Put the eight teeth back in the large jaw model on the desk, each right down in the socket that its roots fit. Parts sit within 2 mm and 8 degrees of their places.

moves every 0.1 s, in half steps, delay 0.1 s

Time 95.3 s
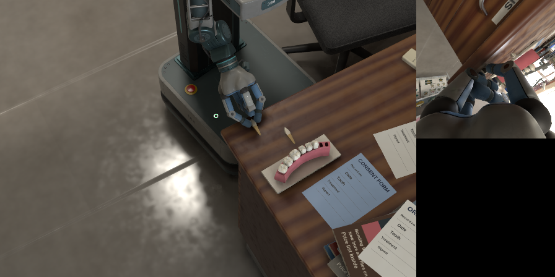C561 R520930501538562432530422445000t500522628i514500658m500482595r487500658e486819545

Ri494500498r505500497
Ri492500497r506500497
Ri489500496r506500497
Ri488500495r507500496
Ri487500493
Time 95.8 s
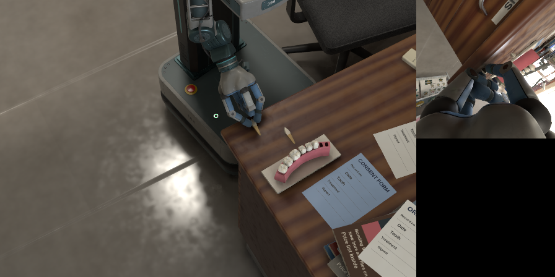C561 R520930501538562432530422445000t500522628i512500659m500482595r487500658e486819545

Ri489500494r508500495
hold
R500496500
R500488500
R500480500
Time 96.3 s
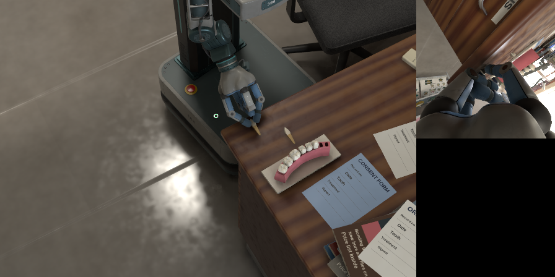C561 R520929501538562431530422445000t500522628i511500658m500482595r486500658e486818546

R500474500
R500472500
R500476500
R500484500
R500492500
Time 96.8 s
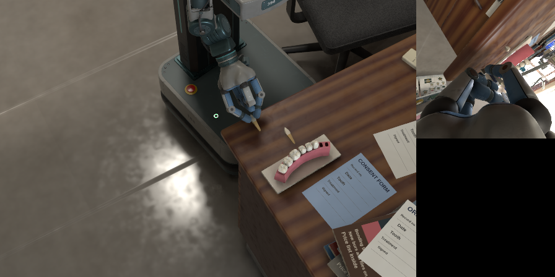C561 R520923501538562432530422445000t500522628i511500658m500482595r486500658e486812549

hold
hold
hold
R503486499498500504500
R505474498497500510500e534462516
R511466497496500520500e567446532
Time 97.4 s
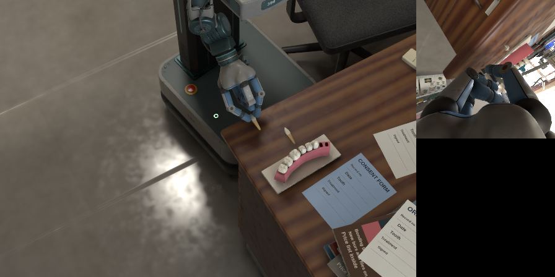C561 R520920501537563431531422446000t500522628i511500658m500482595r486500658e489808550

R513462493493500530500e588450548
R517458486490500535500e583460570
R519454483491500538500e560472583
R520456484494502540500
R523458483496502541500
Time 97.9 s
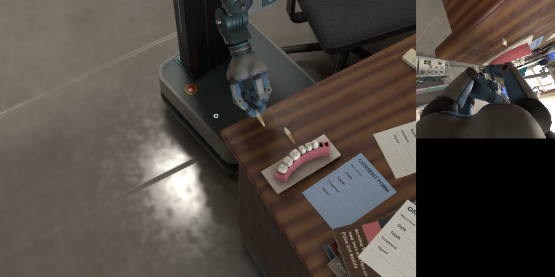C561 R524911498520566428553431452000t500522628i511500658m500482595r486500658e506798566

R526460482499500540500
R527464483501498539500
R527468483505498541500
R530472482508498541500e540496485
R533474481508498539500
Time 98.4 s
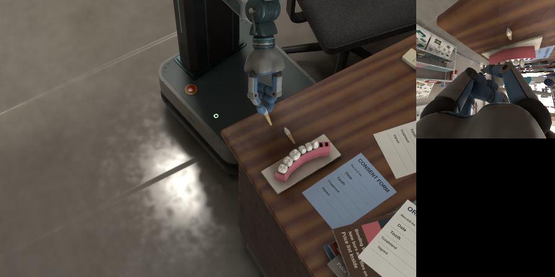C561 R530901494497570429575454452000t500522628i511500658m500482595r486500658e514795569

R534476480511496538500
R533476481514496537500
R534478480517496536500
R535480478519494536500
R535482478520494534500
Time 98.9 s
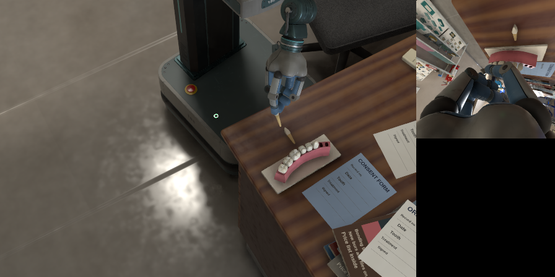C561 R538895489476574437587488452000t500522628i511500658m500482595r486500658e525796562

R537484479522494530500
R537486479525492530500
R537488477526492528500
R540490476527492526500
R541494475529490522500
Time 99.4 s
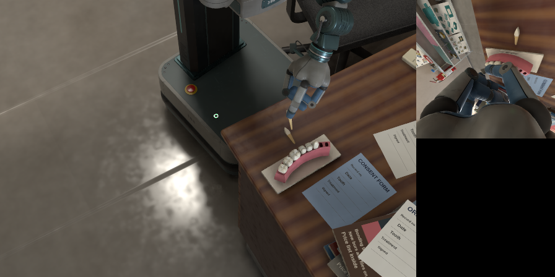C561 R547891484459578452589522460000t500522628i511500658m500482595r486500658e539800551

R541496475530490521500
R540500476532490520500
R545504476534488516500
R546512475534488514500
R543518476533488511500
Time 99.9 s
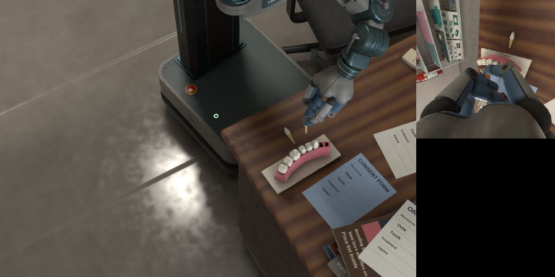C561 R559891478450582472586546480000t500522628i511500658m500482595r486500658e557807539

R541528479535486507500
R539536483534486505500
R527542488530488503500
R517542493525490500500
R505536498516492500500
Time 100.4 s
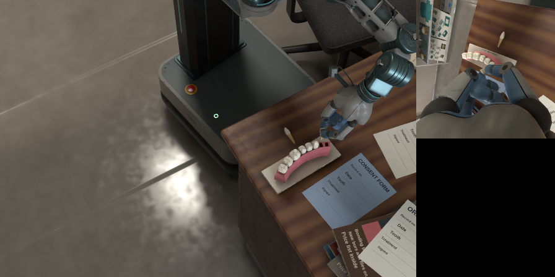C561 R568900474447584491584553505000t500522628i511500658m500482595r486500658e573818528

R500528500509496500500
R500516500503498499500
hold
hold
hold
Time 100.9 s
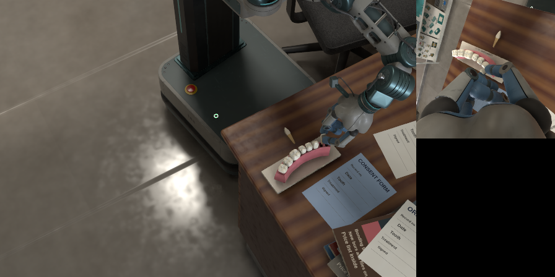C561 R568905474448585495584553510000t500522628i511500658m500482595r486500658e573821527

hold
R501502498500502500500
R501504498
R503510499502502501500
R500514500
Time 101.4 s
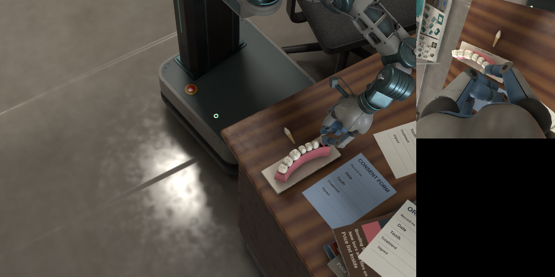C561 R569906474448585495584553509000t500522628i511500658m500482595r486500658e574822526

R500520500
R500524500e495518497
R500524500
R500524500
R500522500498500499500
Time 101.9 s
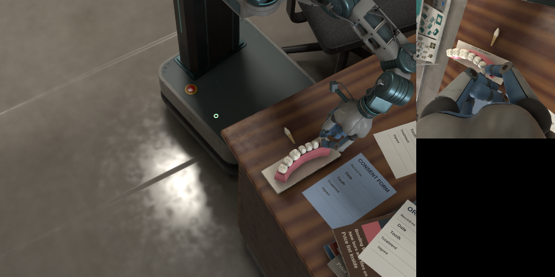C561 R569912474447585496584553509000t500522628i511500658m500482595r486500658e574826525

R500518500
R500512500
R501508498
hold
hold
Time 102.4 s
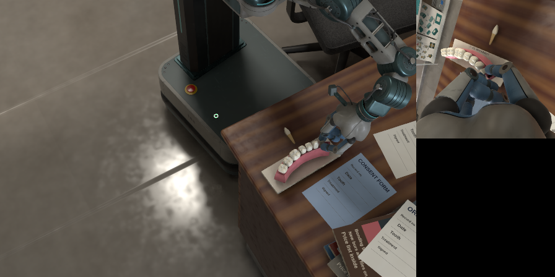C561 R569915474447585496584553509000t500522628i511500658m500482595r486500658e573827525

Ri507500500r493500500
R500502500
R500502500i507500500r493500500
Ri507500500r494500500
Ri506500500r497500500
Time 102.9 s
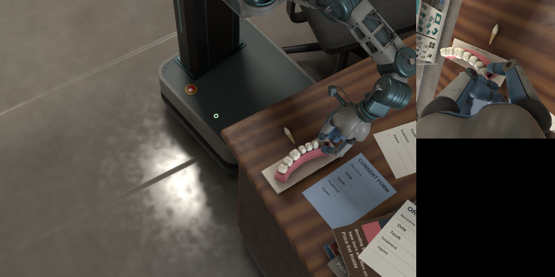C561 R569915474447585496584553509000t500522628i520500658m500482595r478500657e573827525

Ri504500500r499500500
Ri501500500
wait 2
R500490500495502502500
R501482498487506502500
R498476499479508500500
